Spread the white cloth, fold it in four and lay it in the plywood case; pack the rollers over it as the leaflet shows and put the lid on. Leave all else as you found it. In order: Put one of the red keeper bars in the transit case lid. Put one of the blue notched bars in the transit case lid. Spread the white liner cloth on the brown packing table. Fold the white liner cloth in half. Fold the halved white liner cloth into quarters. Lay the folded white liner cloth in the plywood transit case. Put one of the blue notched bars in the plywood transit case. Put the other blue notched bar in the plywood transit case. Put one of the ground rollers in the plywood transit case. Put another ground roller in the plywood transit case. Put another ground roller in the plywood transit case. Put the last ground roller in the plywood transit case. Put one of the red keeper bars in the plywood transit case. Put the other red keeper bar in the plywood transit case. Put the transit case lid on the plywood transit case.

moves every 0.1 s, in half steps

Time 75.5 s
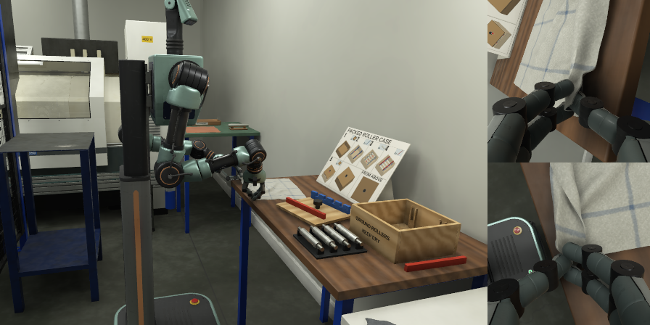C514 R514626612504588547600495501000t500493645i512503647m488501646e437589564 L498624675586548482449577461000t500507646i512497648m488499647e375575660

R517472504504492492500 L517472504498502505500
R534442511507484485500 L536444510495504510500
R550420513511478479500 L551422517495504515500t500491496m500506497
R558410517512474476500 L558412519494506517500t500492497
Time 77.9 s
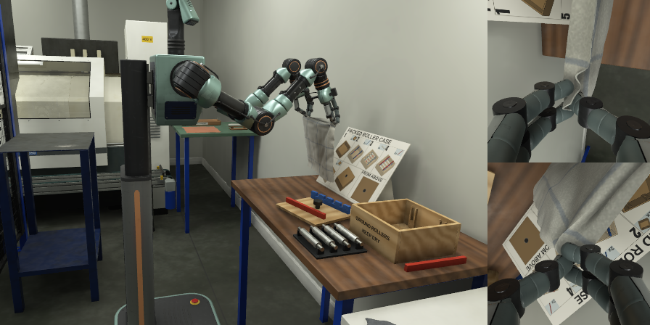C514 R595550638542590511541470586000t500495644i512501647m488502646e513548608 L576550699539591514413541473000t500506646i512496648m488499647e492547678

Lt500493497i500508497m500505498
hold
R500500500498500501500
R499500498 L498500501
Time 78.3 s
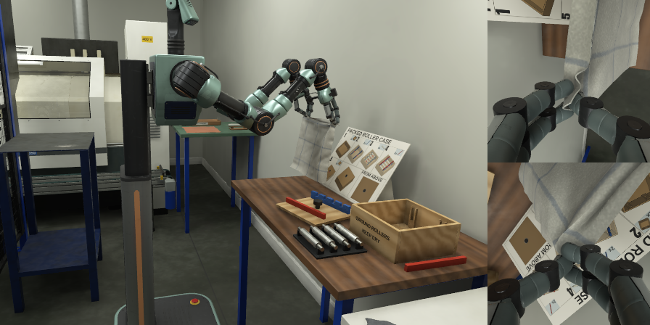C514 R595550638542590511542470586000t500495644i512501647m488502646e513548608 L576550699539591514413541474000t500507646i512496648m488498647e492547678

hold
hold
hold
hold
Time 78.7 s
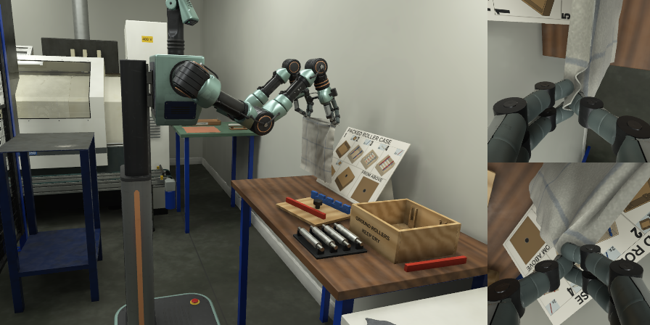C514 R595550638542590511542471586000t500495644i512501647m488502646e514548607 L576550699539591514413541474000t500507646i512496648m488498647e492547679

hold
hold
hold
hold
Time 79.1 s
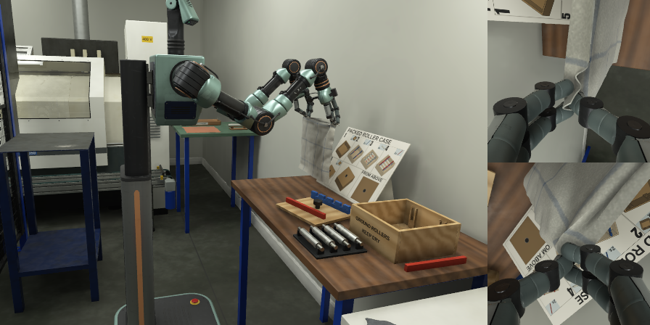C514 R595550638542590511542471586000t500495644i512501647m488502646e514548607 L576551699539591514413541474000t500507646i512496648m488498647e492547679

hold
hold
hold
hold
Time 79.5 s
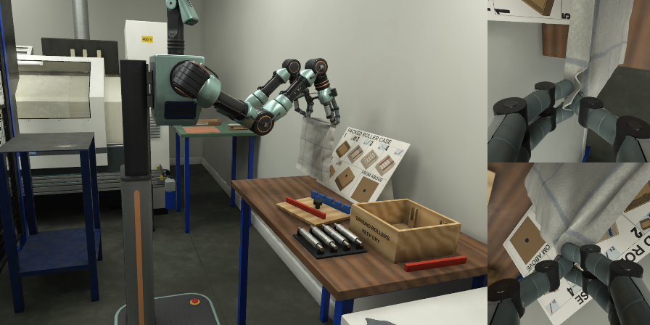C514 R595550638542590511542471586000t500495644i512501647m488502646e514548607 L576550699539591514413541474000t500507646i512496648m488498647e492547679

hold
hold
hold
hold
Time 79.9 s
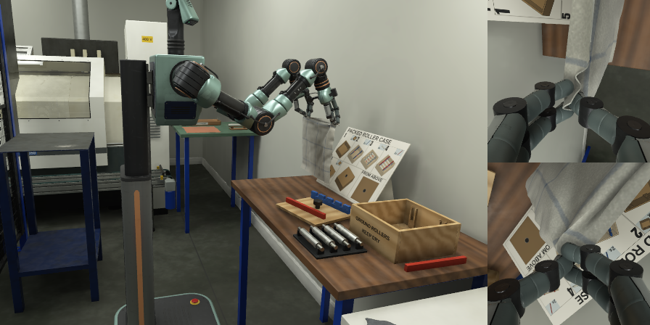C514 R595550638542590511542471586000t500495644i512501647m488502646e514548607 L576550699539591514413541474000t500507646i512496648m488498647e492547679

hold
hold
hold
hold
